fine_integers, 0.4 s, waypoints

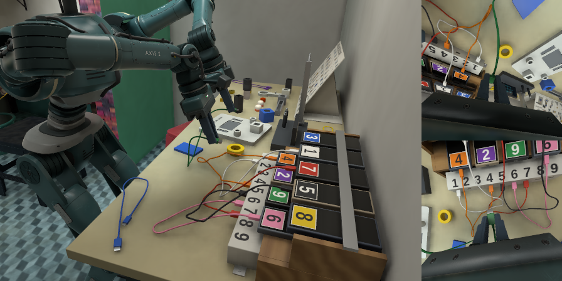R 504 -118 155, 35 3 -94, 10 -99 0, 15. L 508 40 183, 39 11 -91, -27 96 0, 11. Base. Camera 721 -798 503, -28 85 -45, 95 31 1
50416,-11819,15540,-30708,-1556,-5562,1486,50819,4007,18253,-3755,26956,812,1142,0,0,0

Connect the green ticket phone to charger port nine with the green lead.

53308,-15254,15371,-29867,-4057,-6613,0,50795,-81,16599,-3600,26813,744,27,-1,3,0
